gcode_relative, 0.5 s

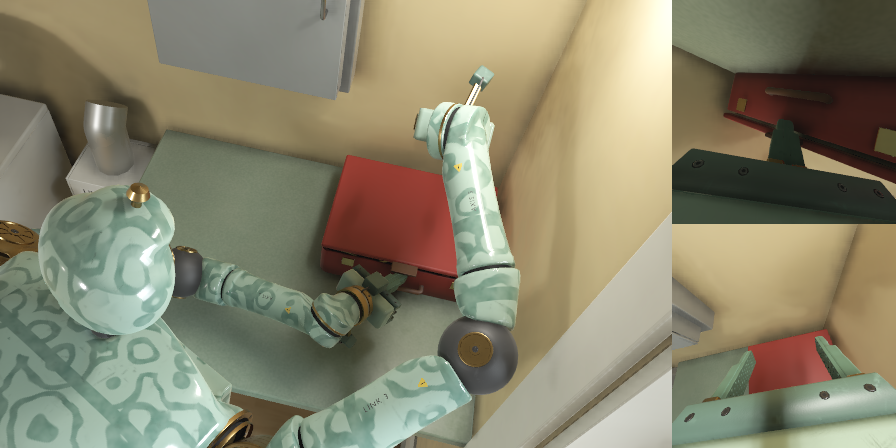R 697 -134 380, 67 30 -68, 41 -91 1, 84. L 579 -173 84, 92 -16 -35, 17 99 -1, 0. Base. Camera -27 -379 1114, 50 30 -81, 61 -79 8

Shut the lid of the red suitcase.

T2 G91 G1 X-0.8 Y0.2 Z-13.4 A0.2 B0.3 C0.1 S0.3
